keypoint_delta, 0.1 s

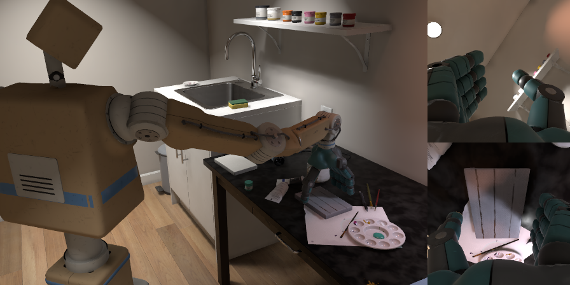R 373 716 1269, 2 100 1, 90 -2 43, 151, tips 0 -90 181, 43 87 184, 14 87 184, -14 87 184, -43 87 184. L -443 434 1587, 57 -82 -3, 79 56 -26, 55, tips 0 42 181, 43 -39 184, 14 -39 184, -14 -39 184, -43 -39 184. Camera 1525, -2 37 93, 100 5 0

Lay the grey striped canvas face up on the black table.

R500518501503500501495501498t500502501i500499500m500499500r500499500l500499500 L500500500504503499497498501t500500500i500500500m500500500r500500500l500500500
